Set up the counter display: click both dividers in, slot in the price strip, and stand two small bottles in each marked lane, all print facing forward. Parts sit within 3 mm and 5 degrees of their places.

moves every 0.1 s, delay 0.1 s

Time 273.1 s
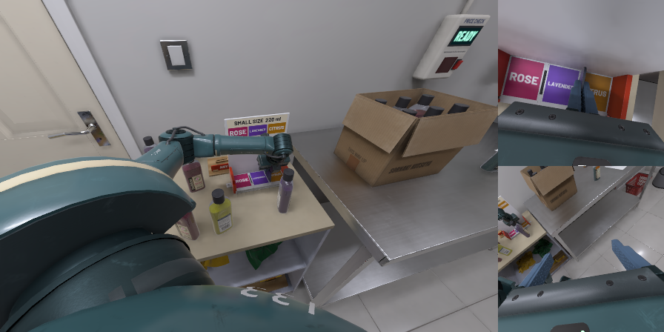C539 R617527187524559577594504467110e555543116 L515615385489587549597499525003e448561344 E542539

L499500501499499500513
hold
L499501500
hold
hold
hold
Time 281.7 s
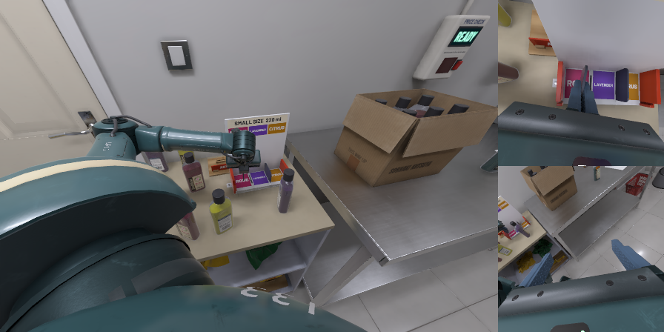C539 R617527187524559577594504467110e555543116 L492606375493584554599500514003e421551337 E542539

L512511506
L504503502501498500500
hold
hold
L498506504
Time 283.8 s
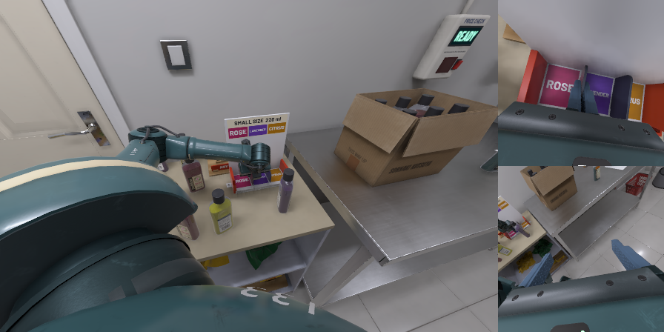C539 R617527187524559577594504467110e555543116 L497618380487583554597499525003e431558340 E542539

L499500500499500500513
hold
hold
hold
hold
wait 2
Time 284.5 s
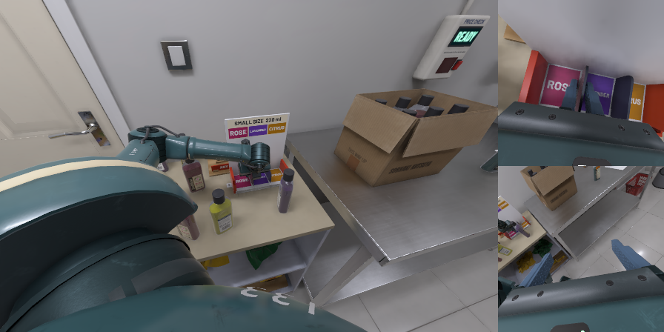C539 R617527187524559577594504467110e555543116 L497618380487584553597499525016e431558340 E542539

hold
L501500499
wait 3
L501486496
L501470491
L498459489501501500500
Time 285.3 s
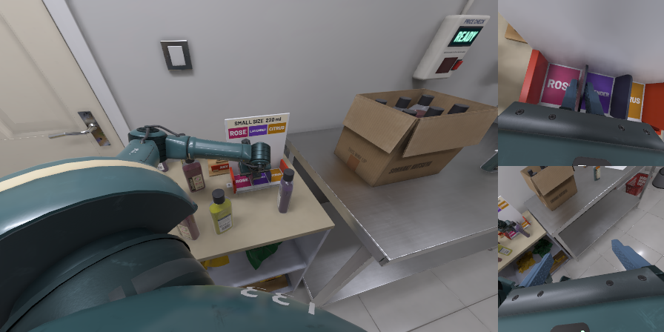C539 R617527187524559577594504467110e555543116 L498614379487584553597499525016e430556340 E542539

L491456488501503500516
L476461490502506500500
L461470494503510501500
L453478497503512501500
L453484501503514500500
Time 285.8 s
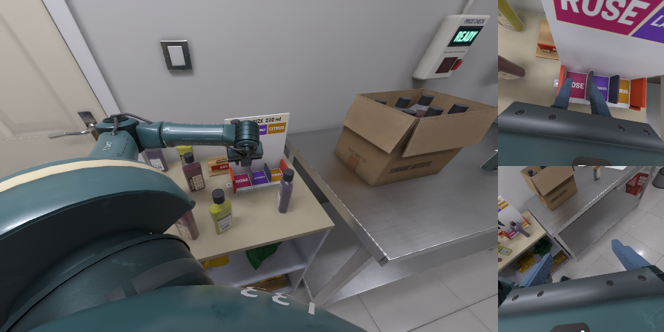C539 R617527187524559577594504467110e555543116 L485594374493582558599499513032e411545331 E542539

L458490508503516500500
L465494516503517500500
L474499524502518500500
L484503530502518500500e488494483
L490507534501518499500
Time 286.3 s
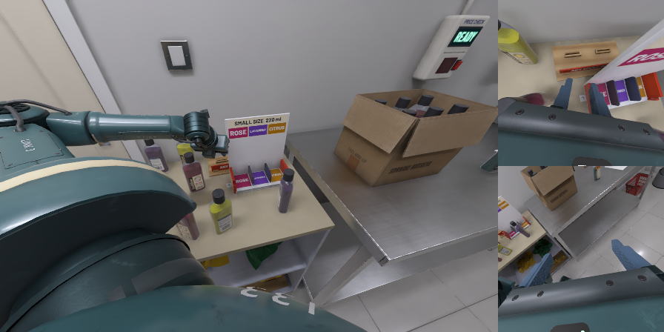C539 R617527187524559577594504467110e555543116 L467590380510579561599499485032e394534314 E542539

L491509535501519499500
L485511531500519500500
L478512526499519501500
L474512516499518501500
L477513507498517502500
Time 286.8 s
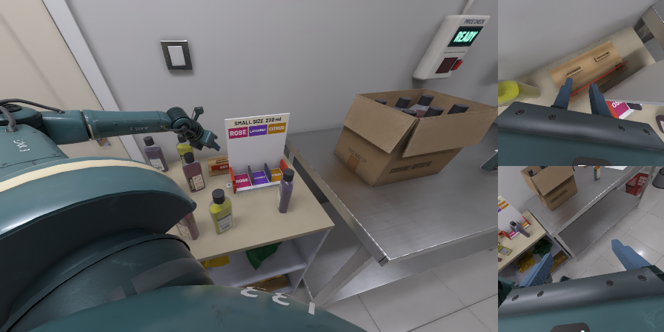C539 R617527187524559577594504467110e555543116 L458595398531579554588498452032e393534313 E542539

L494513503498517502500
L513513503498518502500
L523513504498519503500
L527513504498519503500
L530512505498518503500
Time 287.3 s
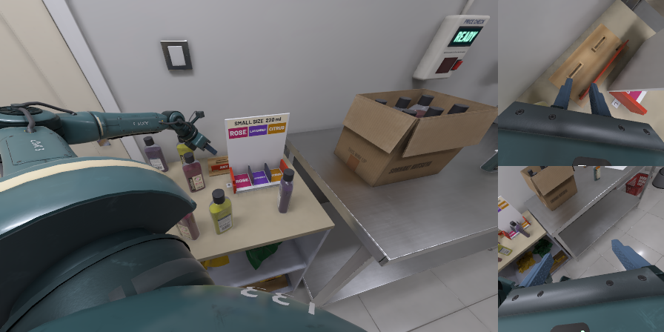C539 R617527187524559577594504467110e555543116 L458602401543582538567499426032e397537317 E542539

L531512505498518503500
L532512505499518503500
L532512505499517503500
L528510504499515503500
L523508503499512502500
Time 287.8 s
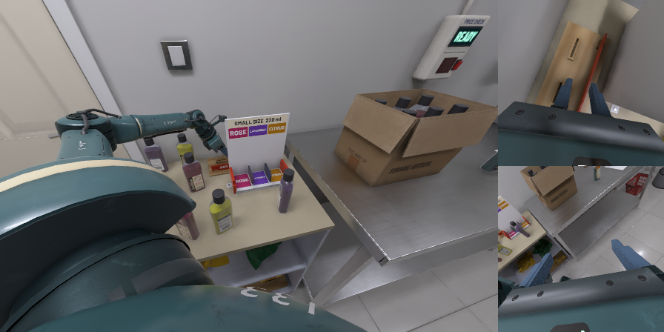C539 R617527187524559577594504467110e555543116 L475609404549585519538499407032e410545330 E542539

L513504502500507501500
hold
hold
hold
L504503494495500499500
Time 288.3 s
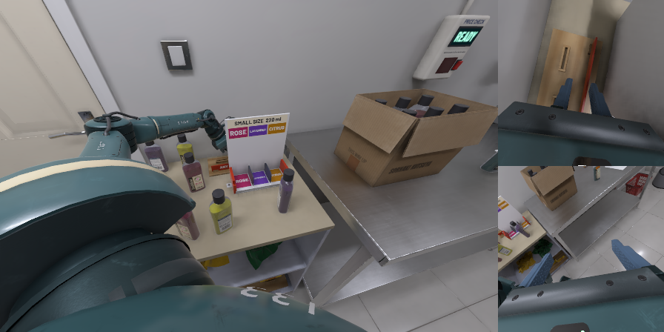C539 R617527187524559577594504467110e555543116 L481611404549586512526499404032e416548335 E542539

L508507488490500498500
L507514491
L502521497498500499500
L500522499
L499517500500500500490
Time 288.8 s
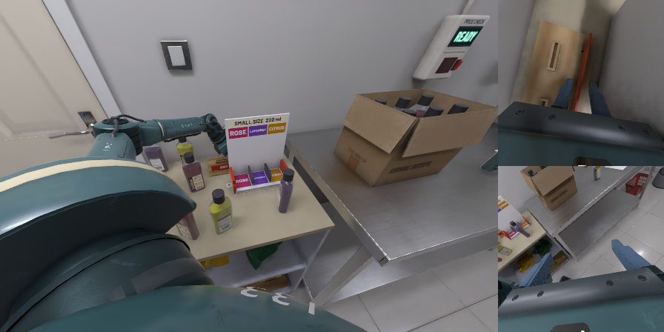C539 R617527187524559577594504467110e555543116 L484617401551586504526489404032e419550336 E542539

L500509500
L500504500
hold
hold
L500500500500499500478
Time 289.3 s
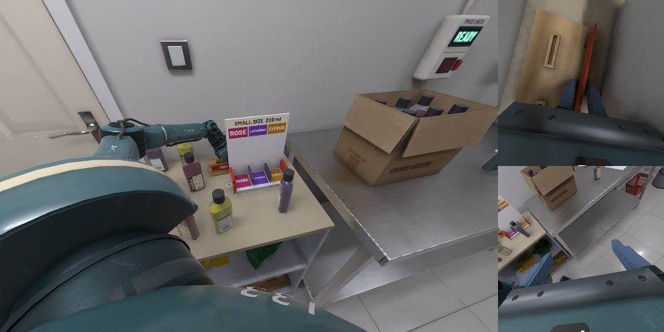C539 R617527187524559577594504467110e555543116 L484622401551586504526489404022e420552336 E542539

hold
hold
hold
hold
hold
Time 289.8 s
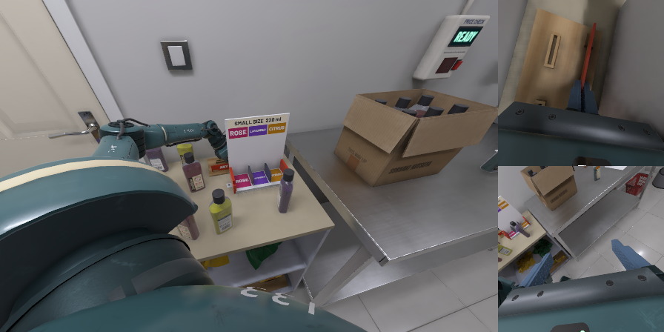C539 R617527187524559577594504467110e555543116 L484622401551586505527489404003e420552336 E542539

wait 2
L500492501
L499484502
L499476502e496489499
L500471503
L503468506
